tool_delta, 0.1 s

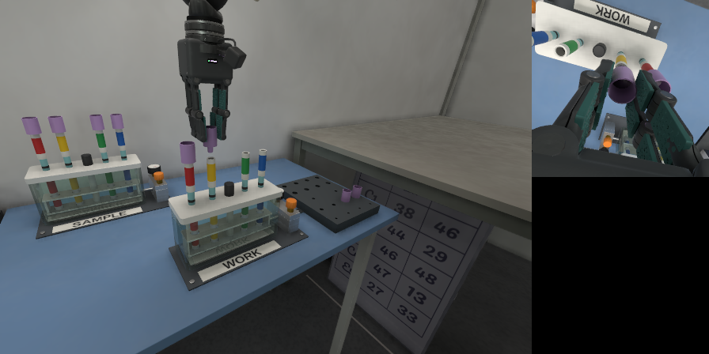R -104 106 457, 0 100 0, -82 0 -58, 26. Camera 1244, 2 40 92, 100 -6 0

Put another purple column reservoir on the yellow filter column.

R500501505500500500474
